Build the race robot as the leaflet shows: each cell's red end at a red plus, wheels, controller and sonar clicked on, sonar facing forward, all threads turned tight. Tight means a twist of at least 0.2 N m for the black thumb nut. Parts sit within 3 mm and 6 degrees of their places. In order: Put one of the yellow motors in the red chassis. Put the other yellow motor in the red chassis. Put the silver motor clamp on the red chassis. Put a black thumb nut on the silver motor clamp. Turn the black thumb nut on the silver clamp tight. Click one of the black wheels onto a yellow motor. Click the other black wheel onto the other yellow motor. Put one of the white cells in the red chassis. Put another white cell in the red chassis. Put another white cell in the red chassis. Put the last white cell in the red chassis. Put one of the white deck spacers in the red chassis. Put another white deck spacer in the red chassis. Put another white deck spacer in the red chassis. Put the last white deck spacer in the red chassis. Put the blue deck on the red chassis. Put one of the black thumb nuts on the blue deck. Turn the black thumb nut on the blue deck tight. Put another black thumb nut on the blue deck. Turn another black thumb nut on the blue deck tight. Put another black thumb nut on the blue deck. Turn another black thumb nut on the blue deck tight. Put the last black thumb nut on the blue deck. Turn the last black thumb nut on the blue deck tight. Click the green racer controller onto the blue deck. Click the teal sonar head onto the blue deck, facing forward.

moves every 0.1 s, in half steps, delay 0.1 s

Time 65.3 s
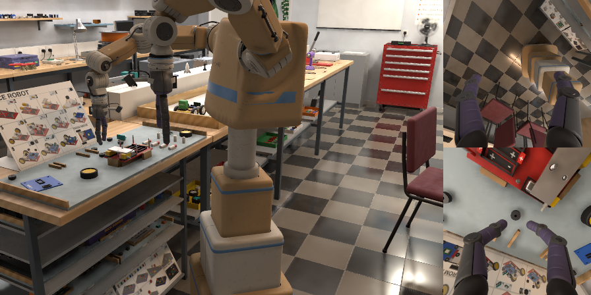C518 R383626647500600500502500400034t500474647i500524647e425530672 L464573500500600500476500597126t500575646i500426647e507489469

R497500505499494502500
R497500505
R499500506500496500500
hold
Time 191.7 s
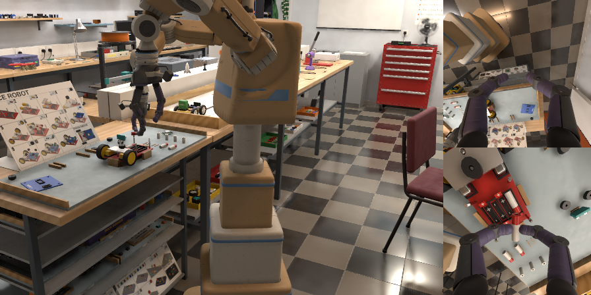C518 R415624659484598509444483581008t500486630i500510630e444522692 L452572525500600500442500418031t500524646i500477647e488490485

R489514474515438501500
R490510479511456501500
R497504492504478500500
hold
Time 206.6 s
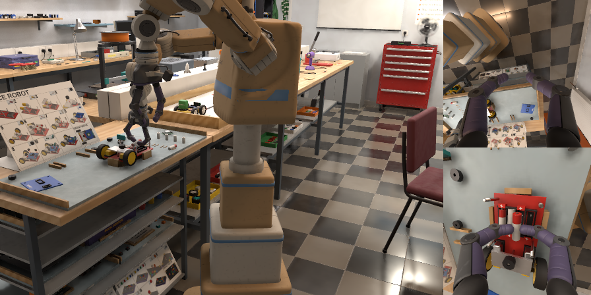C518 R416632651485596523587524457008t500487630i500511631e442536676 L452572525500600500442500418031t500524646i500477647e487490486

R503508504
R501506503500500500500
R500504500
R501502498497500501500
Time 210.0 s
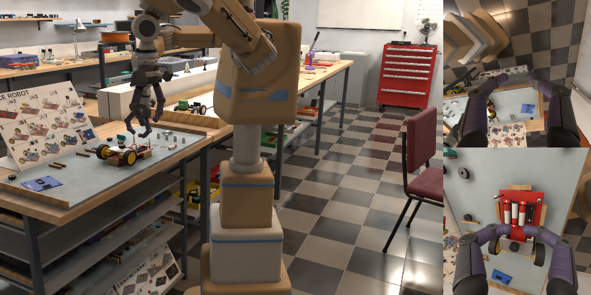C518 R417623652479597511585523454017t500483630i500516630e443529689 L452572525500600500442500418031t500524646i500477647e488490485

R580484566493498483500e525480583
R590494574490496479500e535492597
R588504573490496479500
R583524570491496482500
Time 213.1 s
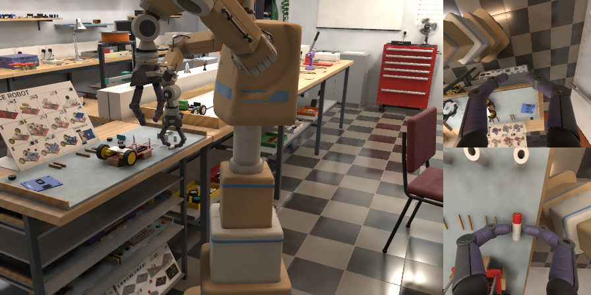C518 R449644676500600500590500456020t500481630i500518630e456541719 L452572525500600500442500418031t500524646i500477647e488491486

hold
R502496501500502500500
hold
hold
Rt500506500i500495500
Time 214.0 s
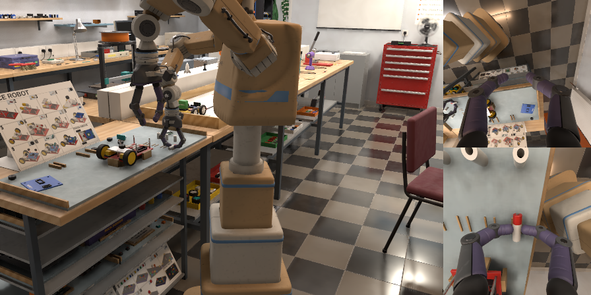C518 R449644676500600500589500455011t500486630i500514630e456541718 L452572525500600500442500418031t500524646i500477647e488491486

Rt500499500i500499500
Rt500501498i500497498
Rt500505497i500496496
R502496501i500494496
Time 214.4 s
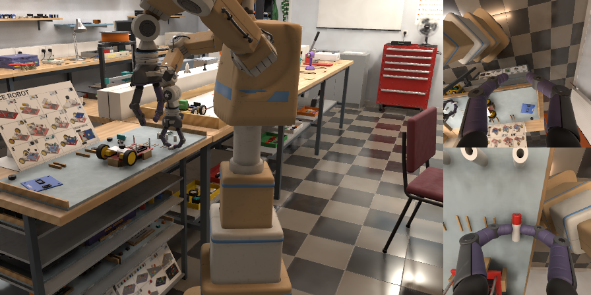C518 R449644676500600500589500455010t500485630i500512631e456541718 L452572525500600500442500418031t500524646i500477647e488491486

R503476499
R501452498500498500500t500505498i500493497
R499432497500492500500
R497420494502482501500
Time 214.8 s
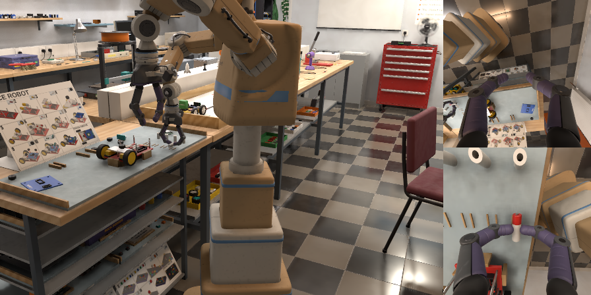C518 R449640676500600500590500456009t500486629i500512630e456539719 L452572525500600500442500418031t500524646i500477647e488491486

R490406488501470503500i500492496e492434494
R482398482503458504500
R476408476504452502500
R474428473504446502500
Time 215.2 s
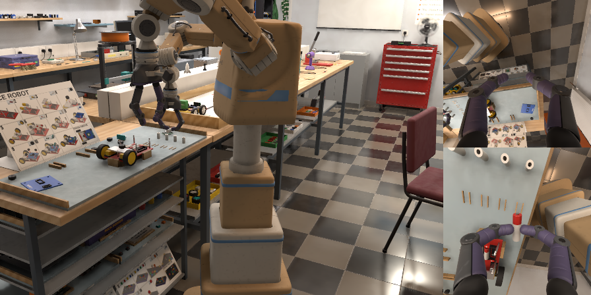C518 R447622674498600500596502474009t500487630i500512630e456526719 L452572525500600500442500418031t500524646i500477647e488490486

R475452474504438502500
R482474482505430503500
R486486484507426504500
R486490484507428504500e486484475
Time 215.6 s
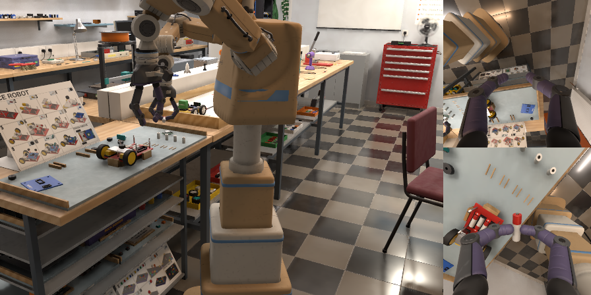C518 R441611669496600502599504517009t500487630i500512630e453519714 L452572525500600500442500418031t500524646i500477647e488490486

R482490482508426502500
R482492482508426502500
R482496482510424503500
R481498481510426503500
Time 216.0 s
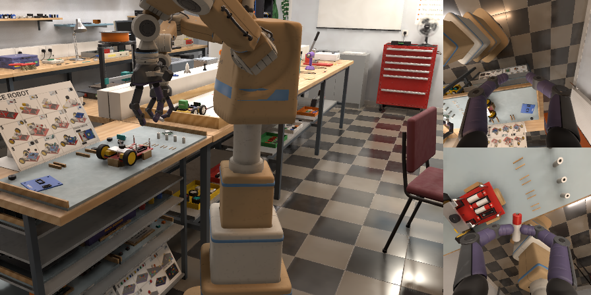C518 R438610666493600504577503564009t500487630i500512630e451516709 L452572525500600500442500418031t500524646i500477647e487490486

R481498481510426503500
R481498479508426502500
R481498479511426501500e490490468
R481498481512426502500e490488463
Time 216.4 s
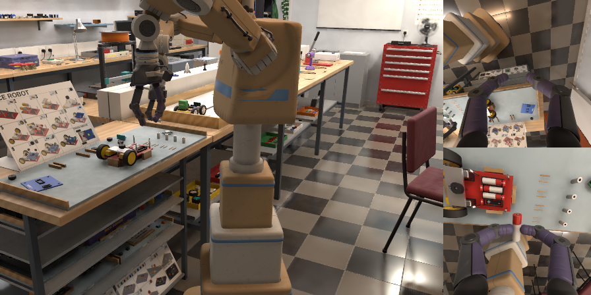C518 R433610661488599506535498594009t500487630i500512630e448515703 L452572525500600500442500418031t500524646i500477647e487490486

R482500482513428500500
R482502482512426499500
R484504483513426500500
R483506485513428500500
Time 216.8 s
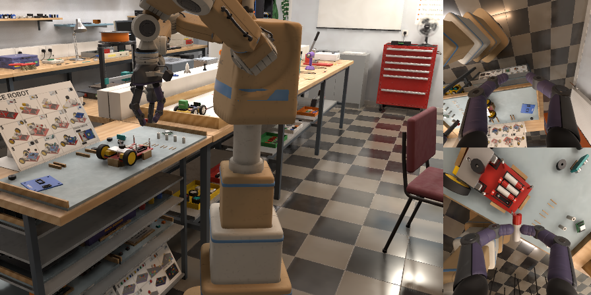C518 R429611657485599508483489598009t500487630i500512630e446514696 L452572525500600500442500418031t500524646i500477647e488490486

R483512485514430498500
R481522481514432498500
R476544476514434498500
R474566476514440498500
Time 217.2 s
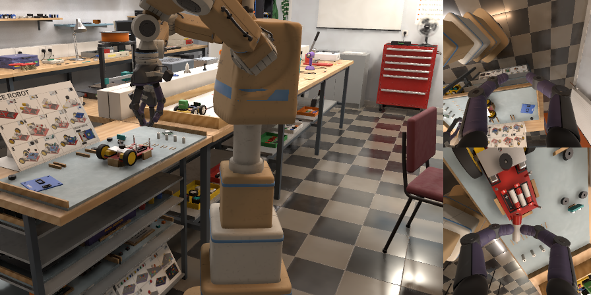C518 R425614654481598510438481576009t500487630i500512630e444515690 L452572525500600500442500418031t500524646i500477647e488490486

R479564480512452499500
R487548486506466501500
R496526495504482502500
R500508500
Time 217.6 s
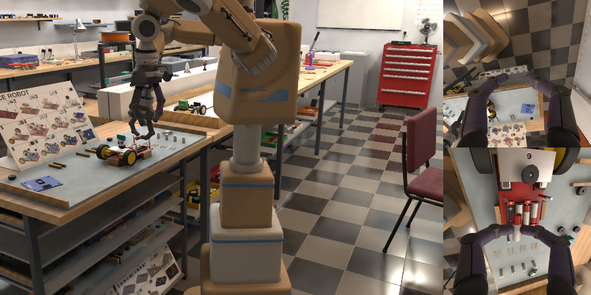C518 R420626649479597511416476548009t500487630i500512630e442523681 L452572525500600500442500418031t500524646i500477647e488490486

hold
hold
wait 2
R503498504
hold
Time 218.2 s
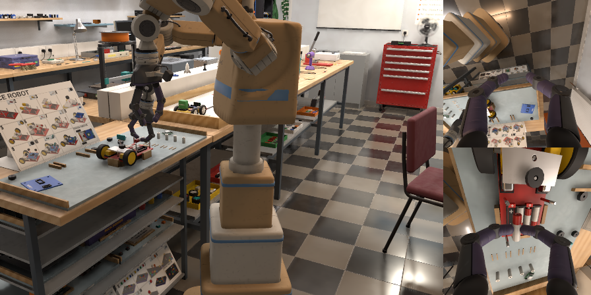C518 R419627649478597512415475546009t500487630i500512630e442524681 L452572525500600500442500418031t500524646i500477647e488490485

hold
R504498502
Ri500491495
hold
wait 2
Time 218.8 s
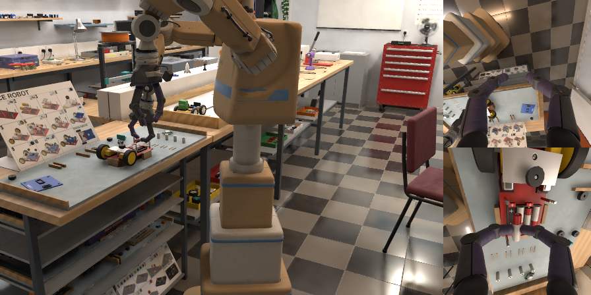C518 R419627649478597512415475546009t500487630i500512630e442524681 L452572525500600500442500418031t500524646i500477647e488490485

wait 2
R503514504486500506500e501508528
R504530505474500511500
R506530505476500512500
R504518505485500508500
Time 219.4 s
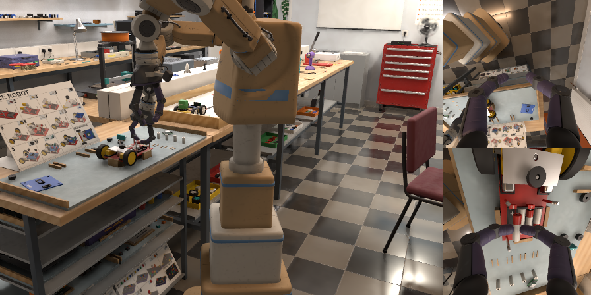C518 R420631649475597503416476548009t500487630i500512630e442526686 L452572525500600500442500418031t500524646i500477647e488490485

R504512502
R502508501
R504506502
R503504504
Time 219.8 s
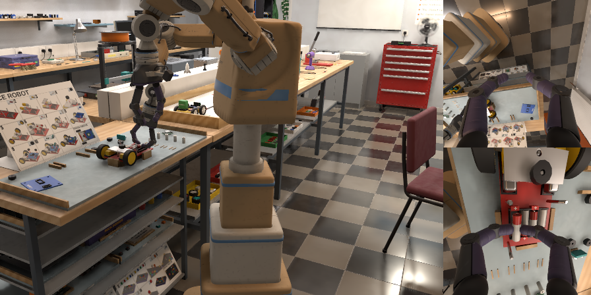C518 R420634649472596497416477550009t500487630i500512630e443529691 L452572525500600500442500418031t500524646i500477647e488490485

R504502505
R504500505505500498500
R503502504515500492500
R500504500522500489500
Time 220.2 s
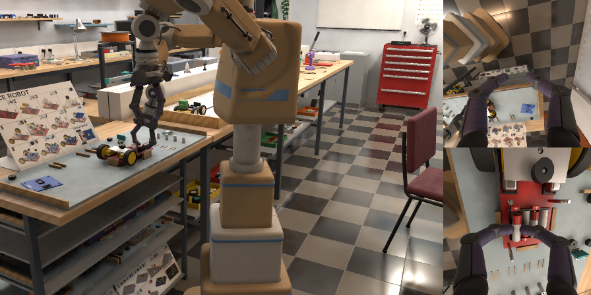C518 R420635650472596498416477549009t500487630i500512630e443529690 L452572525500600500442500418031t500524646i500477647e488490485

R501504498519500490500
R501502498513500493500
R501502498506500497500
R502502501503500499500
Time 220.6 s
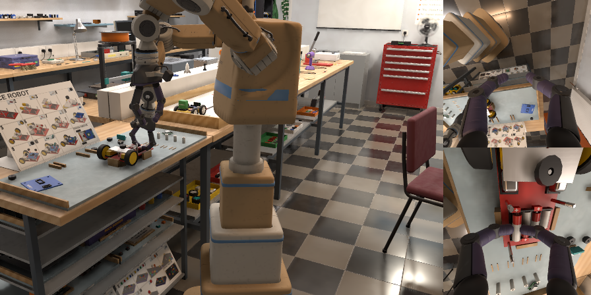C518 R420636650479597510415476546009t500487630i500512630e442530680 L452572525500600500442500418031t500524646i500477647e487490486

hold
hold
Rt500502500i500495498
Rt500500501i500499500
Rt500498500i500502500
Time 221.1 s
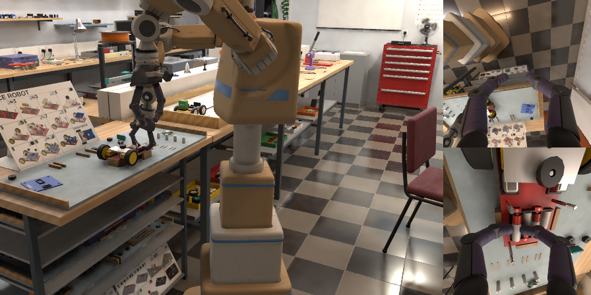C518 R420636649479597512414476546009t500487630i500512630e442530679 L452572525500600500442500418031t500524646i500477647e487490486

Rt500497500i500503500
Rt500497500
hold
Rt500498501i500503501
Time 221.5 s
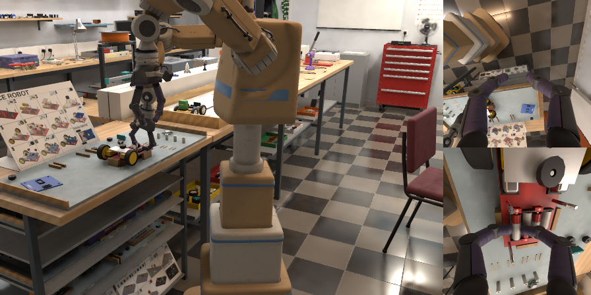C518 R420636649479597512414476546011t500485629i500512629e442530679 L452572525500600500442500418031t500524646i500477647e487490486

Rt500498501i500503502
R502492501t500498501i500504502
R501480503t500497501
R501462503t500499501
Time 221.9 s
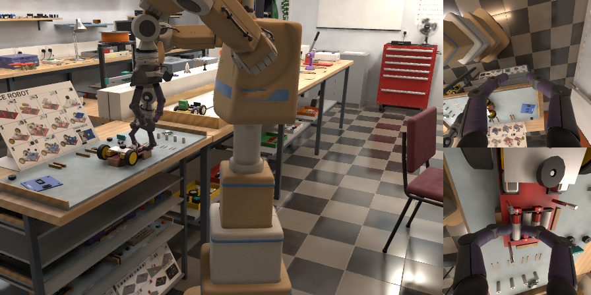C518 R420636649479597512414476546014t500484629i500514630e442530679 L452572525500600500442500418031t500524646i500477647e487490486

R502450501t500501500
R502448501i500499500
R502454501t500501500i500499500
R502466501
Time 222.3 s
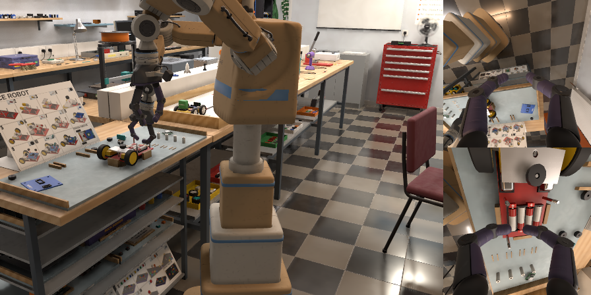C518 R420628650479597511414476546017t500483630i500517631e442524681 L452572525500600500442500418031t500524646i500477647e488490485

R502482501
hold
hold
hold
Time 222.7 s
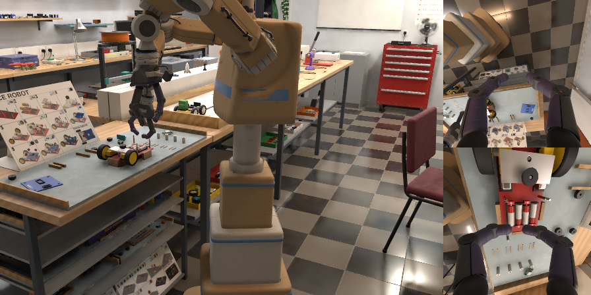C518 R420623649479597512414476546016t500483630i500516631e442520681 L452572525500600500442500418031t500524646i500477647e488490485

R512490520498508499500t500497500i500504500
R522482541494518499500
R534480565490530497500t500497500
R544482581487540495500
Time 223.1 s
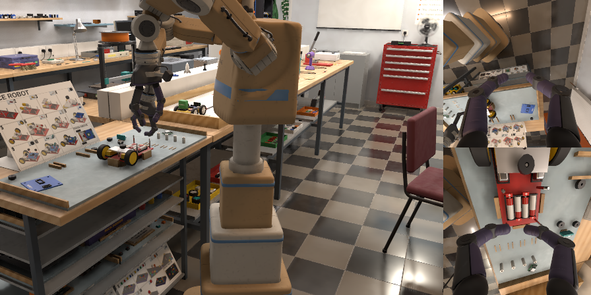C518 R423621654481598511418478553021t500481630i500519631e443519686 L452572525500600500442500418031t500524646i500477647e488490485

R549488593488550494500
R551494594486554493500e543514612
R550498595487556491500e554520613
R551498594488556492500
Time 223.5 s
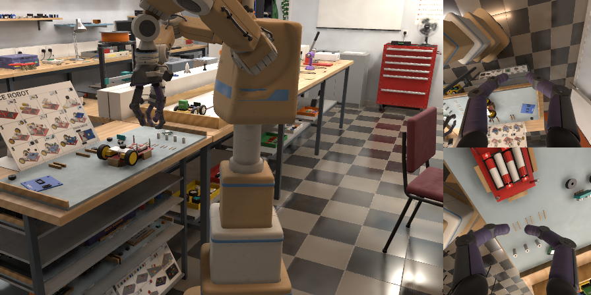C518 R432620672488599506441488580023t500480630i500520631e449519707 L452572525500600500442500418031t500524646i500477647e488490485

R551502596489558490500
R550508591490554488500e575526586
R546522585492548489500e571536571
R540536575495538493500
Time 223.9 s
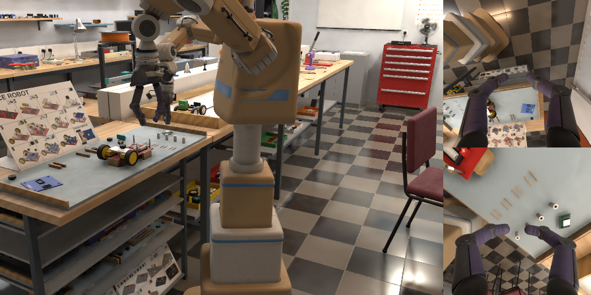C518 R442621691496600501476498597023t500480630i500520631e464523729 L452572525500600500442500418031t500524646i500477647e488490485

R530536556498526495500
R522530536499516497500
R511516517501508498500
hold
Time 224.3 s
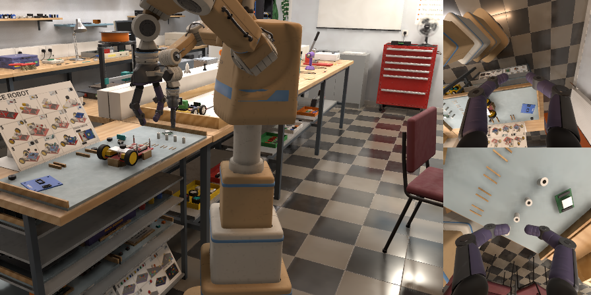C518 R448629702500600500493500600023t500480630i500520631e474528737 L452572525500600500442500418031t500524646i500477647e488490486

hold
hold
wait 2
R502496496
hold
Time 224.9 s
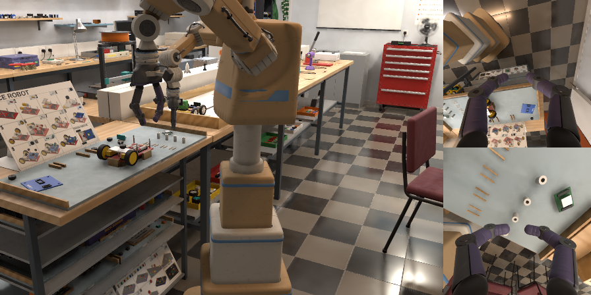C518 R448629702500600500494500600023t500480630i500520631e475529737 L452572525500600500442500418031t500524646i500477647e488490486

R502496496
hold
hold
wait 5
R505520498
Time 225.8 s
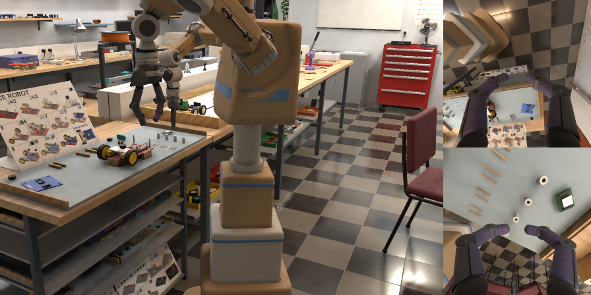C518 R448629702500600500494500600023t500480630i500520631e474529737 L452572525500600500442500418031t500524646i500477647e488490486

R508544497
R510550498
R507544499499500502500
R504536500
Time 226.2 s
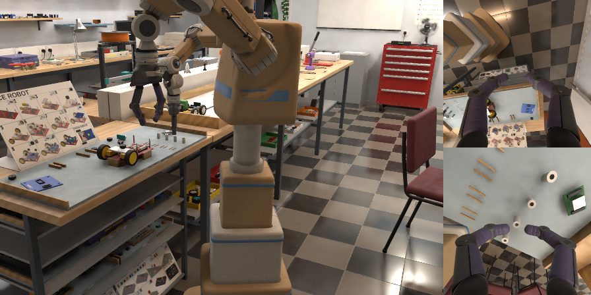C518 R449637701501600500494500600023t500480630i500520631e473532736 L452572525500600500442500418031t500524646i500477647e488490486

R504530500
R503516499
hold
hold
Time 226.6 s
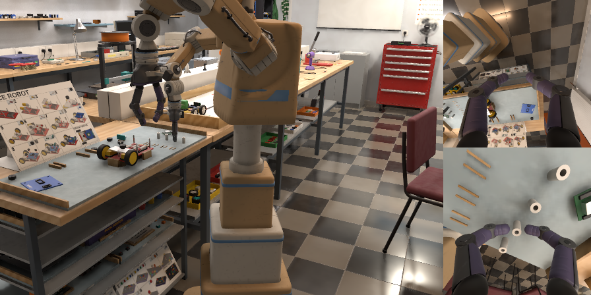C518 R449642701500600500494500600023t500480630i500520631e472536735 L452572525500600500442500418031t500524646i500477647e488490486

hold
Rt500507500i500495500
hold
Ri500495500
Rt500503500i500495500
Rt500502500i500495500
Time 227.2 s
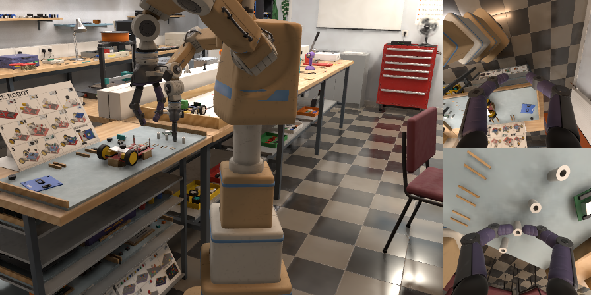C518 R449642701500600500494500600013t500486630i500515631e472536735 L452572525500600500442500418031t500524646i500477647e488490486

Rt500498500i500499499
Rt500500498i500497497
Rt500502497i500494496
Rt500504497i500493496
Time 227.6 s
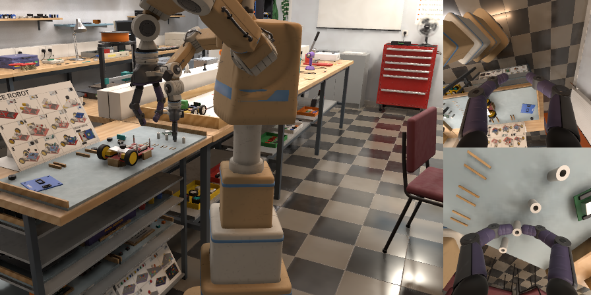C518 R449642701500600500494500600011t500485630i500513631e472536735 L452572525500600500442500418031t500524646i500477647e488490486

hold
R503492499t500505498
R503482499i500494498
R503468499
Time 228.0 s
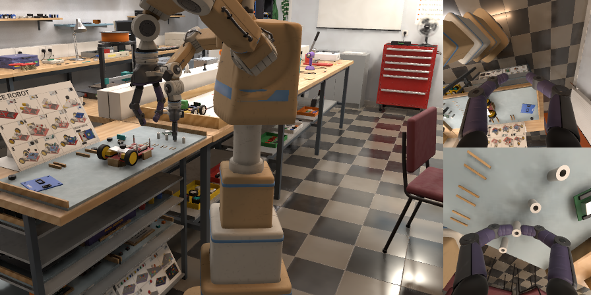C518 R449642701500600500494500600009t500486629i500512629e472536735 L452572525500600500442500418031t500524646i500477647e488490486

R502458501
R499444493
R494428481i500492496
R485418463500502500500
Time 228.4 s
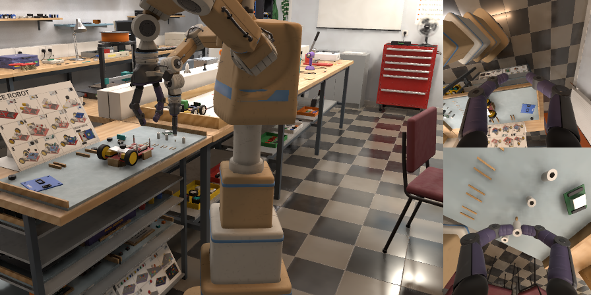C518 R449634701499600499494500600009t500487629i500512630e474532737 L452572525500600500442500418031t500524646i500477647e488490486

R477420445
R469436425501502498500
R463464411
R459486400501502498500
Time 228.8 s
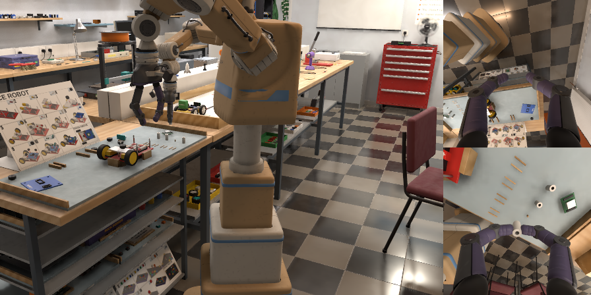C518 R444619691499600499495501600008t500487629i500512630e468525732 L452572525500600500442500418031t500524646i500477647e487490486

R457494397
R458500397500502500500
R462506404
R468514418e456506419
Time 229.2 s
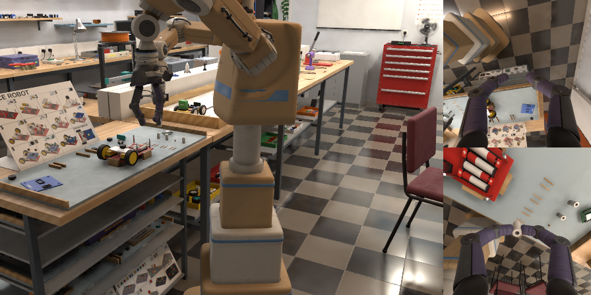C518 R435618671500600500496500600008t500487629i500512630e453524715 L452572525500600500442500418031t500524646i500477647e488490486

R476516438
R485512463499502502500
R496506487
hold
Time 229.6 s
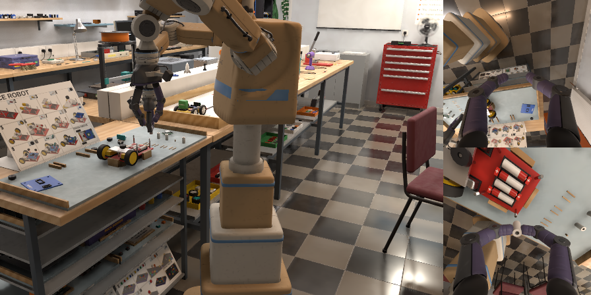C518 R430621657501600501497499600008t500487629i500512630e446526701 L452572525500600500442500418031t500524646i500477647e488490486

hold
hold
R502498501
hold
